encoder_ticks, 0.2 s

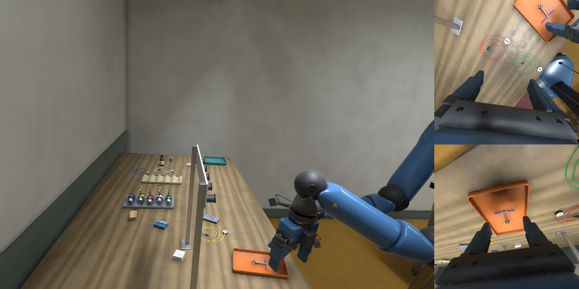R joints -23 20 69 -9 -60 18, 628 -19 68, 50 7 -87, -13 99 0, 68. L joints -1 31 84 0 -111 130, 614 202 216, 6 -1 -100, -77 -63 -4, 94. Torso joints 723. Base. Camera 732 797 664, 17 -95 -25, -97 -20 10
1791,2272,2838,1950,1362,2248,68,2034,2396,3007,2052,782,3533,94,723,0,0,2048

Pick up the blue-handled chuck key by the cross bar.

1797,2298,2764,1949,1411,2249,62,2034,2397,3006,2052,783,3533,94,723,0,0,2048
